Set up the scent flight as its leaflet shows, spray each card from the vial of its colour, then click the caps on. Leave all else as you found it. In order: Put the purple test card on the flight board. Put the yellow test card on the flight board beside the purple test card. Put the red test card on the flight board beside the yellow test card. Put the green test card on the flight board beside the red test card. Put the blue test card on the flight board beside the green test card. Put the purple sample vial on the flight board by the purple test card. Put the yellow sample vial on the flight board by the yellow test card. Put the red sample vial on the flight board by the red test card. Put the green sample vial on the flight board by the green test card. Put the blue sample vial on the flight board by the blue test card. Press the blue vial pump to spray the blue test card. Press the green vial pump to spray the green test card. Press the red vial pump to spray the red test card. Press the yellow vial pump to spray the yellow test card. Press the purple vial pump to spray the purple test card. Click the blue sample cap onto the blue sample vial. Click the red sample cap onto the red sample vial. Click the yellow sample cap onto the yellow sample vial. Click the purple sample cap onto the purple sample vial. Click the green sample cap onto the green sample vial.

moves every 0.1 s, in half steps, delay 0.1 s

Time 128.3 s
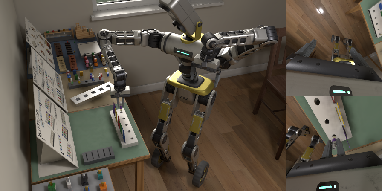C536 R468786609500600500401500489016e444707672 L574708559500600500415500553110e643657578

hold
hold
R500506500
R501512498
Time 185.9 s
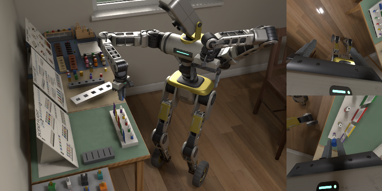C536 R472769603500600501444501417017e443710672 L574708559500600500415500553110e643657578

R531500391
R531500391
R531500391
R532502390
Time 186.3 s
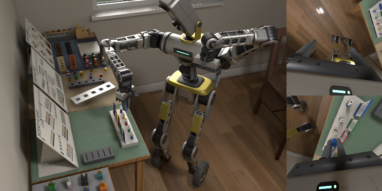C536 R479769580500600501444501417017e449710649 L574708559500600500415500553110e643657578

R531508391
R527516403
R519526426
R510526453
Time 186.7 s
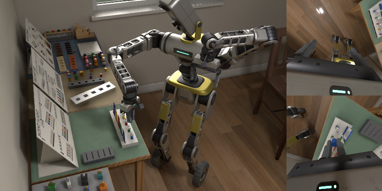C536 R485771558500600501444501417017e462712629 L574708559500600500415500553110e643657578

R503522479
R499512493
hold
hold
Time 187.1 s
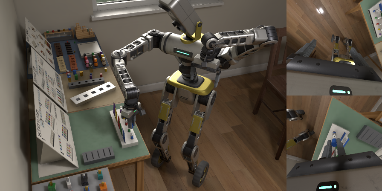C536 R486775554500600500444500417017e468714623 L574708559500600500415500553110e643657578

hold
hold
hold
R500522500
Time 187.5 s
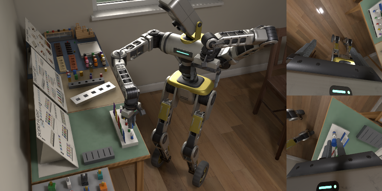C536 R486775554500600500444500417017e468714623 L574708559500600500415500553110e643657578

R500542500
R500546500
R500536500
R500528500
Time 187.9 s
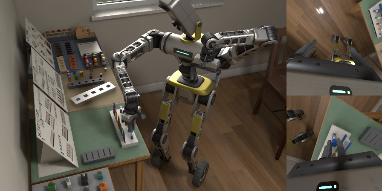C536 R486783554500600500444500417017e468717623 L574708559500600500415500553110e643657578

R500522500
R500520500
R500520500
R500520500
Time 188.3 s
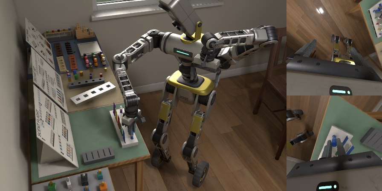C536 R486788554500600500444500417017e469720623 L574708559500600500415500553110e643657578

R499520502
R499520502
R499516502
R499500502
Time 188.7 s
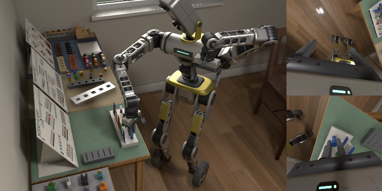C536 R486788554500600500444500417017e469721623 L574708559500600500415500553110e643657578

R499484502
R499482502
hold
hold
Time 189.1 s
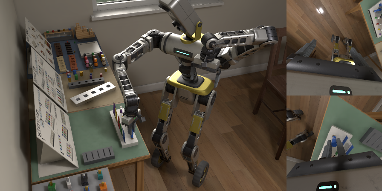C536 R486786554500600500444500417017e469720623 L574708559500600500415500553110e643657578

hold
R500508500
R500514500502500501511
R499512502
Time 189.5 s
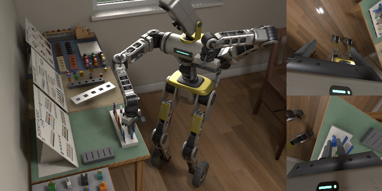C536 R486787554500600500444500417019e469720623 L574708559500600500415500553110e643657578

R500504500
hold
R502496501
R500470500500504500500
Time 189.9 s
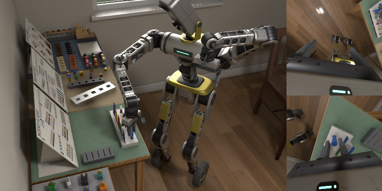C536 R486788554500600501444500417028e469720623 L574708559500600500415500553110e643657578

R498444503500508500500
R490430526498518499500
R480434553500530500500
R470452577500536500500
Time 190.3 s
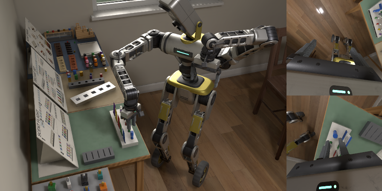C536 R485776558500600500436500423028e466716625 L574708559500600500415500553110e643657578

R467474592500536500500
R464490601500536500500
R464498601503536499500e449488591
R462502600503536499500
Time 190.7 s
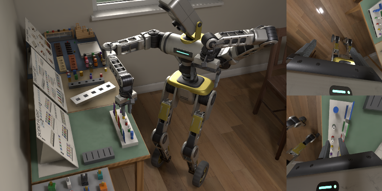C536 R478771577499600499418499442028e453712642 L574708559500600500415500553110e643657578

R462502600503536499500
R463502603501536498500
R464502601500538500500
R464502601502538501500
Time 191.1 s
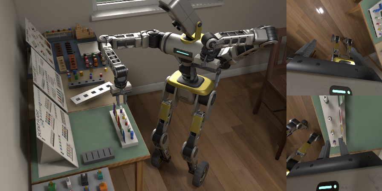C536 R469771601500600499405500469028e444711669 L574708559500600500415500553110e643657578

R464502601503536499500
R462500600501536498500
R462500600500536500500
R463500598502536501500
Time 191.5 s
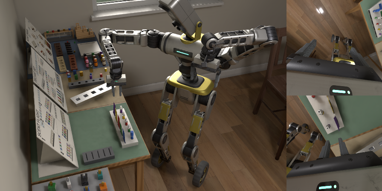C536 R462771620500600500400500493028e444711687 L574708559500600500415500553110e643657578

R463500598503534499500
R463500598501536498500
R464502601500536500500
R464502601502536501500
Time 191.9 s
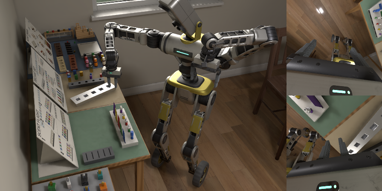C536 R454771641500600500402500519028e450711710 L574708559500600500415500553110e643657578

R463500598502536501500
R464500597500534500500e566504578 Le498500499
R463500598500534500500
R462500600501536498500
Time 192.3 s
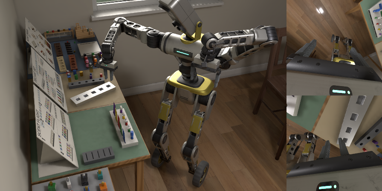C536 R446771662500600500410500544028e464710730 L574708559500600500415500553110e643657578

R464500601503536499500
R463500598502536501500e561500546
R463500598502536501500e558506535
R463500598500536500500
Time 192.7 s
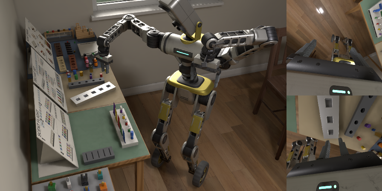C536 R438771684500600500425500566028e478710741 L574708559500600500415500553110e643657578

R463500598500536500500
R463504598502536501500
R465508595502534501500e526502515
R471516580500528500500e519510506
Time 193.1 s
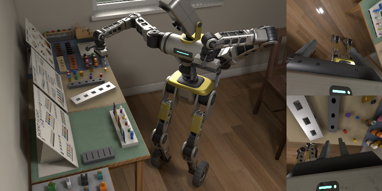C536 R430772705501600500445500584028e487710747 L574708559500600500415500553110e643657578

R479522557500520500500
R488518530502510501500
R495512513502504501500
R498506503
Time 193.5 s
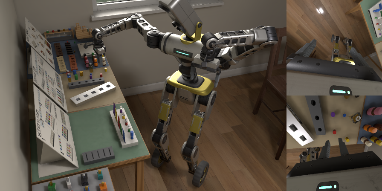C536 R427776715501600500456500590028e490711748 L574708559500600500415500553110e643657578

hold
hold
hold
hold
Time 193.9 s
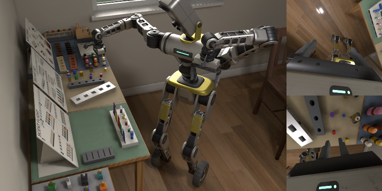C536 R426776715500600500456500590028e490711748 L574708559500600500415500553110e643657578

hold
R501500498
hold
hold
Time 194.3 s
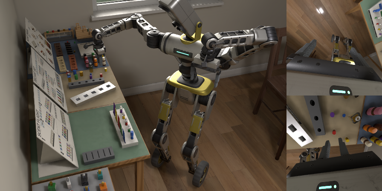C536 R426776715500600500456500590028e490711748 L574708559500600500415500553110e643657578

hold
R499526497
R500554496
R500576496e490518494
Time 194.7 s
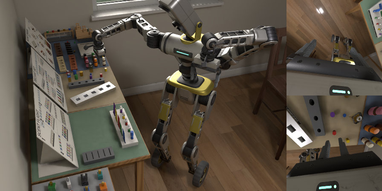C536 R427780715501600500456500590028e490711747 L574708559500600500415500553110e643657578

R500582500e490524494
R500574500e486518492
R500560500
R500538500
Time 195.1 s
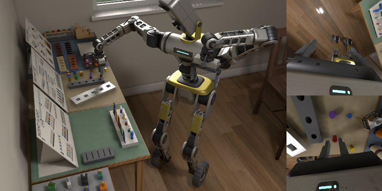C536 R427796714501600500456500590028e487715746 L574708559500600500415500553110e643657577

R500524500
R500510500
hold
hold
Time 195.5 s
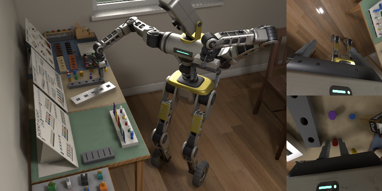C536 R426800714500600500456500590028e485716745 L574708559500600500415500553110e643657577

R500500500500500500472
hold
hold
hold
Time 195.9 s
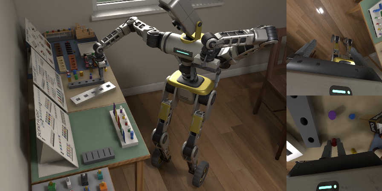C536 R426800715500600500456500590017e485716745 L574708559500600500415500553110e643657577

R500484500
R500456500
R502426501500502500500e519484511
R500402500500504500500e525486512
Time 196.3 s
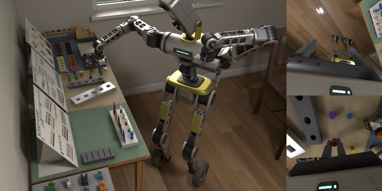C536 R426794715500600500456500590017e486715746 L574708559500600500415500553110e643657577

R504396489500506500500e518484508 Le500500500
R510404469e509482505
R522428444501504498500
R530452418501506498500
